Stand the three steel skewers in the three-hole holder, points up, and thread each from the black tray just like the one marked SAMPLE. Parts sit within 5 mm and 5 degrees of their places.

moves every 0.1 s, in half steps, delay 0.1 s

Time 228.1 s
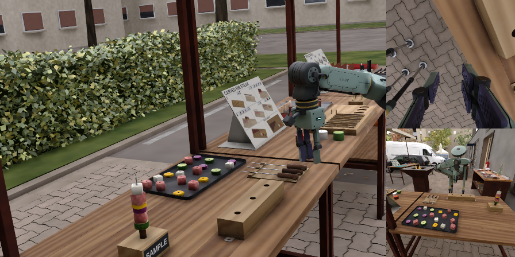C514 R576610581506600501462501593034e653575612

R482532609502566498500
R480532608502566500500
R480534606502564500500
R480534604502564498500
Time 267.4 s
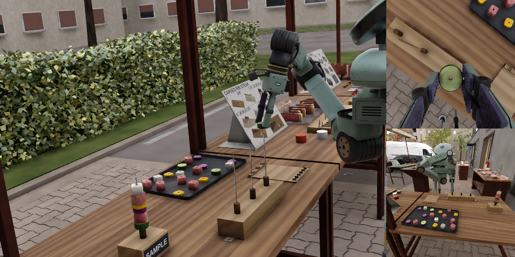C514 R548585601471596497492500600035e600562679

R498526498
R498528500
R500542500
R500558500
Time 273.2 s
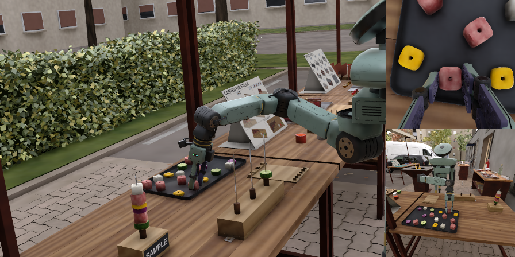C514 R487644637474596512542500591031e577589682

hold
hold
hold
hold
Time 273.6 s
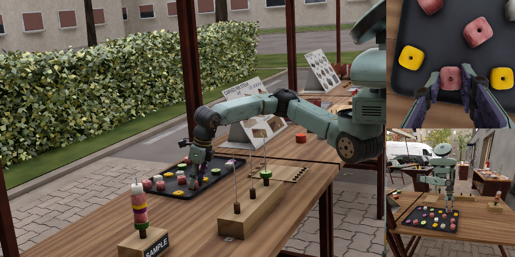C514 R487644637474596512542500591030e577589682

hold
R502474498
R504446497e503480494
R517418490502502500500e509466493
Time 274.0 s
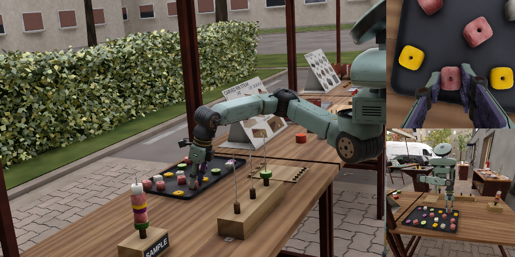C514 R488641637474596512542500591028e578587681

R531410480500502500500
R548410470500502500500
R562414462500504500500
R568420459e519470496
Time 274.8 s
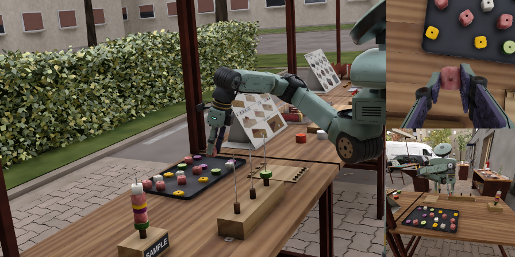C514 R509607624473595514546500589028e585572679

R568422459
R568424457498504498500
R571428455
R577440454500504498500
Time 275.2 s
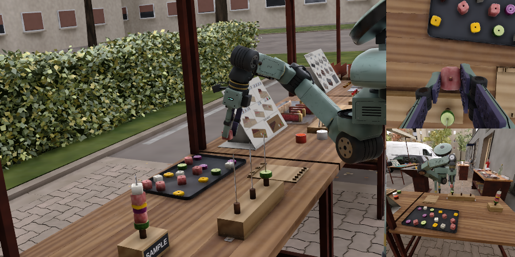C514 R523591615474595514548500588028e589563675

R583452449e517464480
R583474449500504500500e508476485
R579490450e497488490
R562502462e493496493
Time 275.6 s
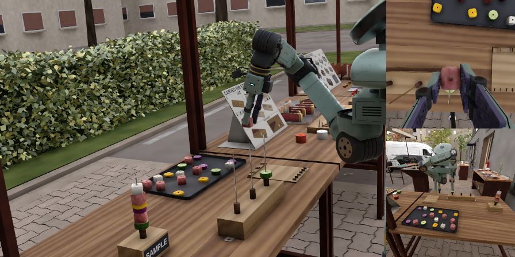C514 R540583605474595515550500587028e592557672

R542506475499502496500e493500495
R522506487e494500497
hold
R500500498500500500500
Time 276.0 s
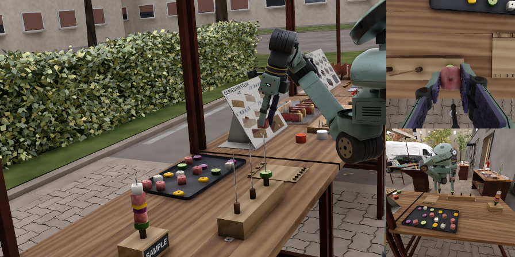C514 R548583601475596515551500586028e591557671

hold
hold
hold
R500512502500500500505
R500524502
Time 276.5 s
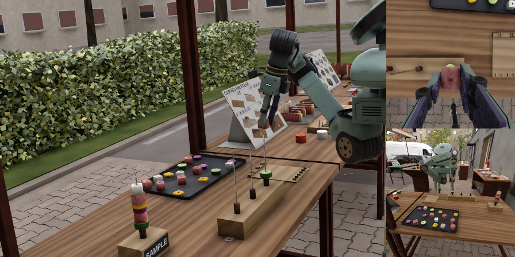C514 R548584600475596515550500586028e591557671

R500530502
R500534500
R500550498
R500570500
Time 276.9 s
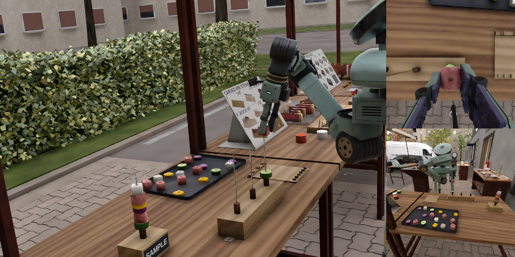C514 R548592600475596515551500586028e591560673

R500586500e491532519
R500588500e489534519
R502586500e492530517
R502578500e494524513
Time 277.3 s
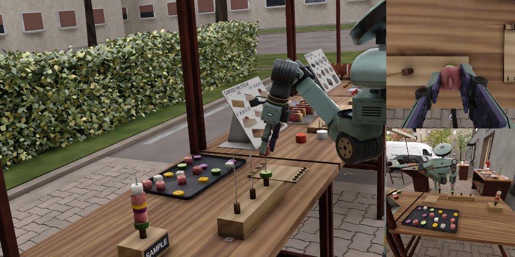C514 R548610600475596515551500586028e589566676

R500560500e492520511
R500542500500500500516e483526508
R500522500e483522506
hold
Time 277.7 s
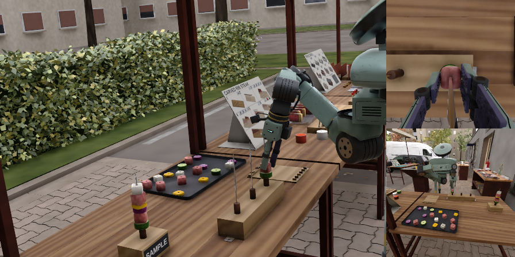C514 R548620600475596515551500586036e586570678

hold
hold
hold
R500470500
R500438500
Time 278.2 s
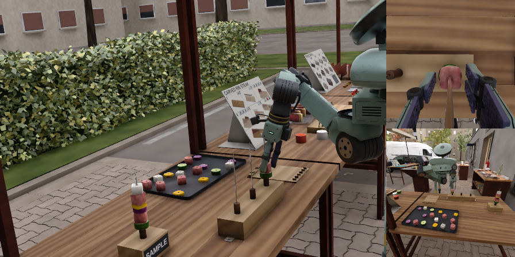C514 R548620601475596515551500586044e586571678

R500410500
R500396500e506470483
R497386504e505468480
R492392513500500500504e506472483
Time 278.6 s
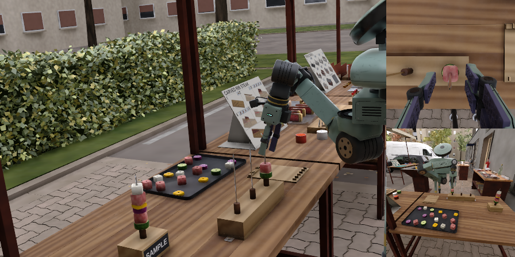C514 R548600601475596515550500586044e588564675

R474440545e511502508
R458490577e516536532
R447530594500502500500e522554545
R447544596e545540542
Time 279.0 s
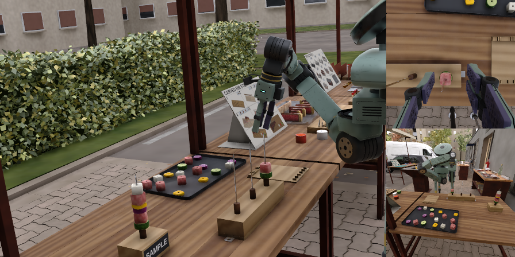C514 R543590609475596514550500586048e590566677

R447550594502502500500e547536539
R447550594
R447552594502502502500e537536529
R447550594e543522522
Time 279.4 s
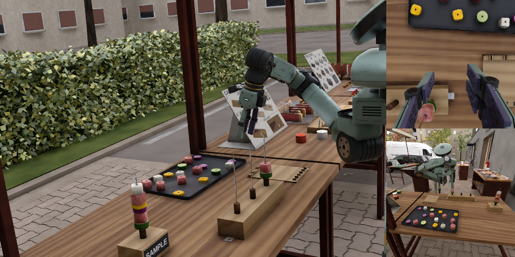C514 R531600630476596515552500586048e600577687

R449550596502502502500
R447550596
R447552594500502500500
R447552596
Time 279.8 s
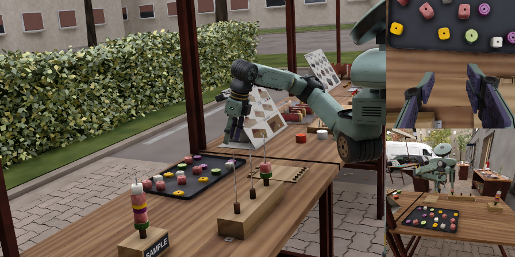C514 R520610650476596515553500585048e604583690

R447552596502502502500
R447550594502502502500
R447552594
R445552594502502502500
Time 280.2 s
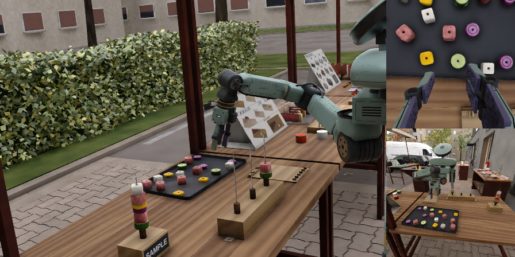C514 R509621669476596515554500584048e603590692

R448550590502502502500
R453544583
R465534564
R476524543502502500500
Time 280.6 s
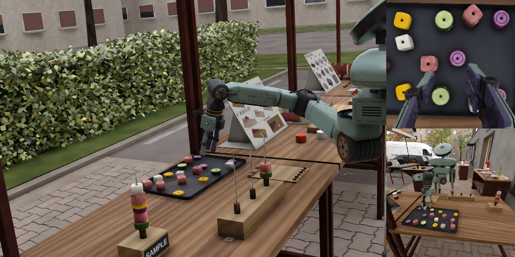C514 R499630687476596515555500584048e599596693

R487512522
hold
hold
hold
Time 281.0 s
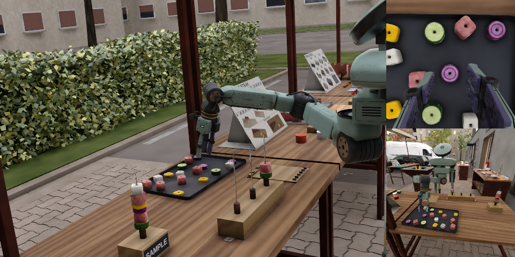C514 R497633691476596516555500583048e598596693

R498520500
R498538500
R500550500
R500548500
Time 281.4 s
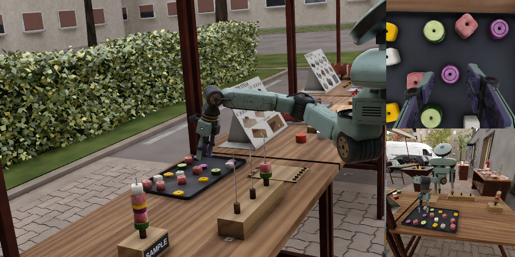C514 R497636691476596516555499583048e598598693

R500540500
R500528500
R500514500
hold
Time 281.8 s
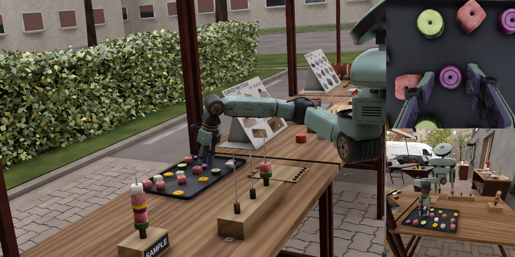C514 R497645691476596516555500583048e599602694

hold
R500500500500500500460
R500500500500500500460
R500500500500500500460
R500500500500500500460
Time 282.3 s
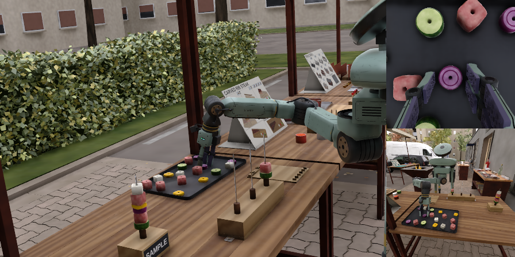C514 R497645691476596516555500583040e599602694

R500500500500500500464
hold
hold
hold
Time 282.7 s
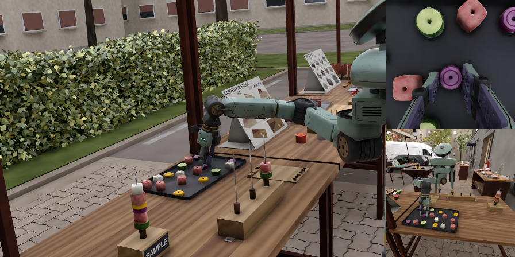C514 R497645691476596516555500583035e599602694

hold
hold
R502472498e502498500
R505444493500498500500e500482498
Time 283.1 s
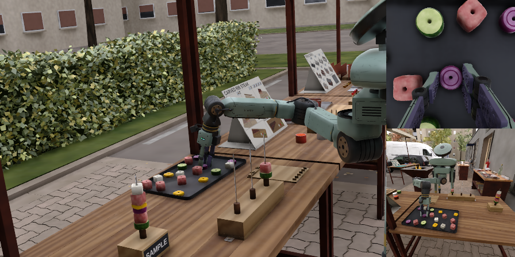C514 R497645691476596516555500583034e599602694

R513420476500494500500
R524418455500490500500
R535422436500486500500
R544430423500484500500
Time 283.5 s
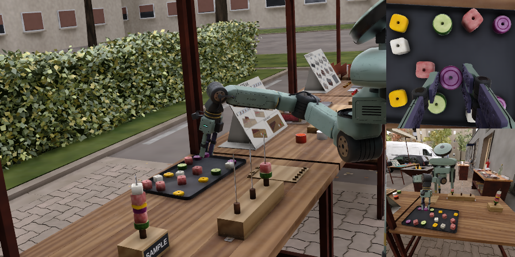C514 R500629684474595515551500586034e600597693

R547440417498482498500
R548440414498480498500
R548442414498480498500
R548442414498480500500
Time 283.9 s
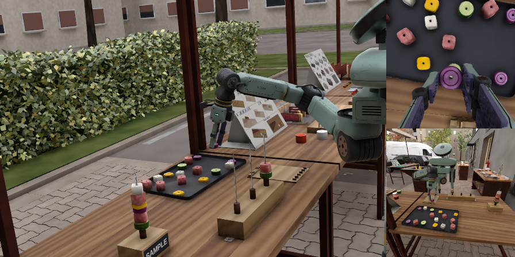C514 R511615665473595512538499593034e605588692

R548442416498482500500
R548442416498482498500
R548444416498480498500
R548442414498480498500e490472487
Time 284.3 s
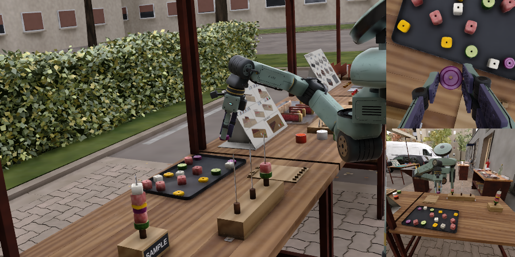C514 R520604650471595508527500596034e606583691

R548442414498480500500
R548442414500482498500
R548442414500482498500
R550444412498480498500
